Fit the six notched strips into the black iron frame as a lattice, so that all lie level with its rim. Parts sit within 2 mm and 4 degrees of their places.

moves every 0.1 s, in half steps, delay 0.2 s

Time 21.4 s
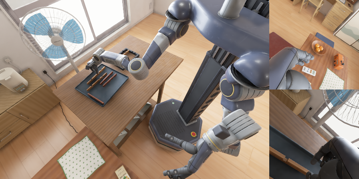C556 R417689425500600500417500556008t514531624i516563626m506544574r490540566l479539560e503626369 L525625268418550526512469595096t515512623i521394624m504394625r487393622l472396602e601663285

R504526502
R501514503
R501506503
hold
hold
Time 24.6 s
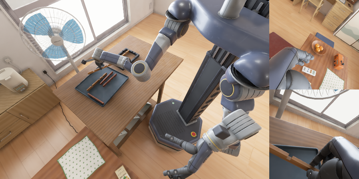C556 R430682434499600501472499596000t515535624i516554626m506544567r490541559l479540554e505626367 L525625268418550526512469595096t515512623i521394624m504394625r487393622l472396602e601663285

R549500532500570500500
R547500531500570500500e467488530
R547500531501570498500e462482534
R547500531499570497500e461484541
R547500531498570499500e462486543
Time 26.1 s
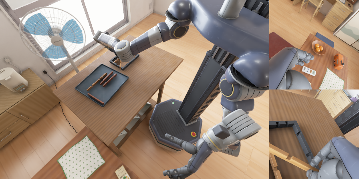C556 R469683458504600500598496482000t515535624i516554626m506544567r490541559l479540554e482616403 L525625269418550526512470595096t515512623i521394624m504394625r487393622l472396602e601663285

R541508526498560499500e488472557
R528516519498542499500t502507499i501493498r500501499l500501499
R519524512500526500500
R511526506
R504520500500502500500
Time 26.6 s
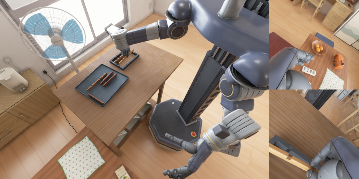C556 R478685465503600497576495435000t515535625i516554626m506544567r490541559l478541554e480612416 L525625269418550526512470595096t515512623i521394624m504394625r487393622l472396602e601663284

R501510498
hold
hold
R503498499501498498500
R501498498500496496500
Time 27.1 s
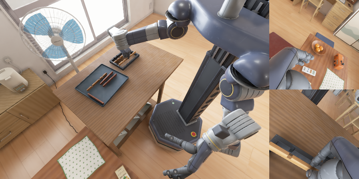C556 R479689465503600497574496433000t515536625i516554626m506544567r490542559l478541553e480613417 L525625269418550526512470595096t515512623i521394624m504394625r487393622l472396602e601663284

R501502498500496496500
R503508499
R503510499
R502510501
hold
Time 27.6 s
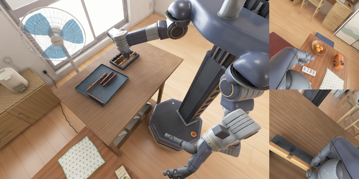C556 R479691465506600498575494434000t515536625i516554626m506544567r490542559l478541553e481615417 L525625269418550526512469595096t515512623i521394624m504394625r487393622l472396602e601663284

hold
hold
R501506498
R501512498
R502514501
R502512501
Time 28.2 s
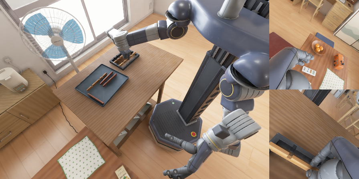C556 R479693465506600497575494434000t515536625i516554626m506544567r490542559l478541553e481616418 L525625269418550526512470595096t515512623i521394624m504394625r487393622l472396602e601663284

R503508499
hold
R502498501
hold
Rt501506498i501495498
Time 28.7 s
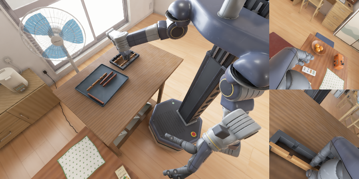C556 R479695465506600497575494434000t515535625i516554626m506544567r490542559l478541553e481617418 L525625269418550526512470595096t515512623i521394624m504394625r487393622l472396602e601663284

Rt500502499i500498499
Rt500499500i500501500
Rt500498500i500502500
Rt500496500i499503500
Rt500496500i499504500
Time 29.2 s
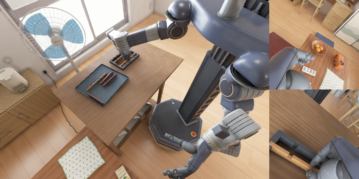C556 R479695465506600497575494434000t515534625i516556626m506544567r490542559l478541553e481617418 L525625269418550526512470595096t515512623i521394624m504394625r487393622l472396602e601663284

Rt500494500i499508500m500500502r500499503l500500502
Rt500498500r500498503l500500503
Ri500504499m500500502r500498504l501498505
Rt500502499m500500502r500499503l501498503
R503496499m500500502l501499503
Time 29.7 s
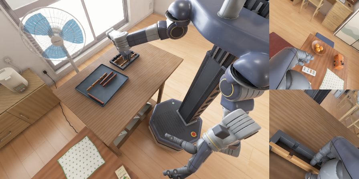C556 R479695465506600497575494434010t515529625i515563626m507544568r490540561l478541556e481617418 L525625269418550526512470595096t515512623i521394624m504394625r487393622l472396602e601663284

R503480499t500501500m500500502r500500502e497482494
R502458501m500500502l500500501
R502438501m500500502r500501502
R502426501501500503500i500499500m500500502e491452486
R503438499502500505500m500500502e491442486
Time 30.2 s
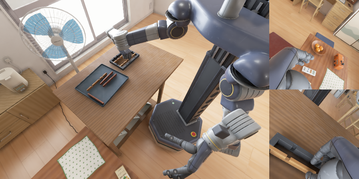C556 R479689465506600498575494434008t515531625i516563625m507544571r490539565l479539559e480613416 L525625269418550526512470595096t515512623i521394624m504394625r487393622l472396602e601663285

R503458499502500505500e496460487
R503480499502500505500m500500502e498482490
R502492501503500504500
R502498501501500503500
hold
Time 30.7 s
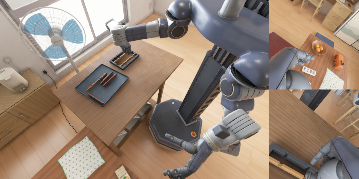C556 R479677465501600499575499434008t515531625i516563625m507544574r490540566l479539559e479603413 L525625269418550526512470595096t515512623i521394624m504394625r487393622l472396602e601663285

hold
R502500501502500501500
hold
R502498505502496501500
R501498512503494504500e502508492
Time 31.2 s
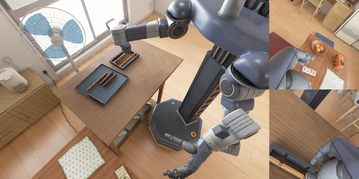C556 R479677465500600500575500434008t515531625i516563625m507544575r490540566l479539559e479603413 L525625269418550526512470595096t515512623i521394624m504394625r487393622l472396602e601663285

R499498515506492505500e502516492 Le499500497
R498496517508488506500e503520490
R497496523510486507500e504520488
R495494527512484508500e504524488
R491490527512478508500e506526485
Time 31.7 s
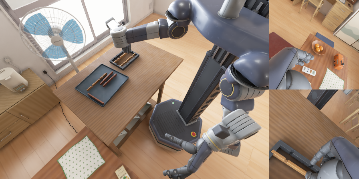C556 R478676469496600505581506441008t515531625i516563625m507544575r490540566l479539559e479607410 L525625269418550526512469595096t515512623i521394624m504394625r487393622l472396602e601663285

R487486529513474509500e508532484
R483482532518472509500e509534482
R477478531518466509500e512538481
R471474530520462510500e515542481
R464468526520458510500e517542480
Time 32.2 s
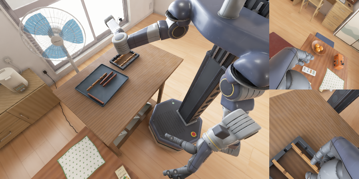C556 R474673478485598516591520463008t515531625i516563625m507544575r490540566l479539559e482616406 L525625269418550526512470595096t515512623i521394624m504394625r487393622l472396602e601663285

R456460520520452508500e519544481
R446454513523446507500e522546480
R438452502526440507500e526548480
R430448487528436503500e531550480
R425444470529432501500e532550483
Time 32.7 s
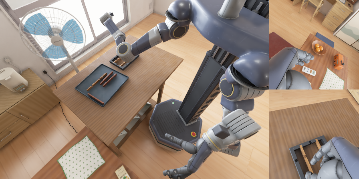C556 R460662484468592524595530513008t515531625i516563625m507544575r490540566l479539559e487628400 L525625269418550526512470595096t515512623i521394624m504394625r487393622l472396602e601663285

R419444452529426497500e534550486
R416446432530422495500e538550488
R416452409531420491500e540548489
R419456386535416489500e542548493
R426464365535414489500e543546495
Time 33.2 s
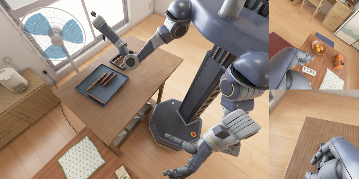C556 R437647470454586521562514577008t515531625i516563625m507544575r490540566l479539559e497642397 L525625269418550526512470595096t515512623i521394624m504394625r487393622l472396602e601663285

R439474347536414487500e543542500
R452482336536414487500e538538504
R464488335533418488500e530530511
R473494342527426491500e519522516
R482496360519438494500e506512523
